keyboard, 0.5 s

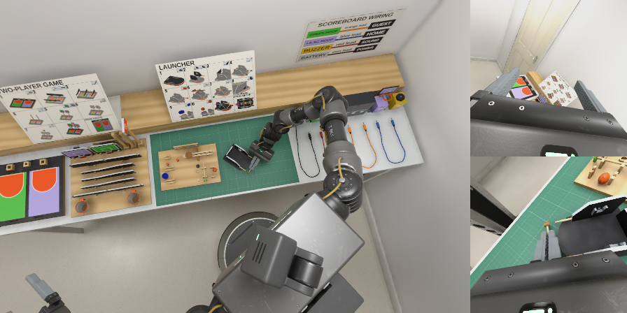R 80 1353 342, -42 68 -61, -82 0 57, 3. L -512 751 -133, -78 7 62, 56 -35 75, 110. Base. Camera 1385, 0 96 28, 100 0 0

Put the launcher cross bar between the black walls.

R> a7 r1 w4 i1 x3
